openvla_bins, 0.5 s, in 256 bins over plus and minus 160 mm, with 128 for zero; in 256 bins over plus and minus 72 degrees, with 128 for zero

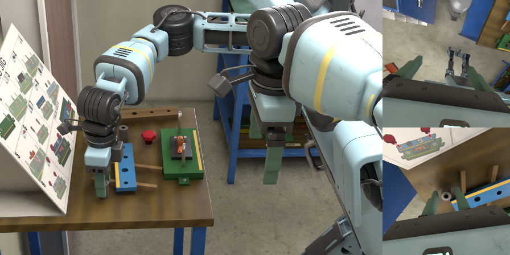R -196 128 1305, -4 83 55, 8 -55 83, 39. L 113 40 922, -5 83 56, -9 -56 83, 110. Base. Camera 876, 5 -83 -56

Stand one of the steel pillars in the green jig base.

128 128 128 128 128 128 0 128 128 128 128 128 128 255 128 128 128
